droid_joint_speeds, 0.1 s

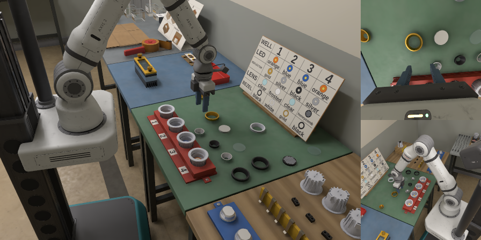R joints -7 29 119 -1 31 -3, 510 56 91, 0 -1 -100, 19 -98 1, 48. Torso joints 490. Base. Camera 208 -900 727, 18 80 -58, 98 -22 1

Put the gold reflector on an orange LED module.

[-0.42, 0.23, -0.37, 0.00, 0.14, 0.42, 0.56, 0.000, 0.000, 0.000, 0.00]
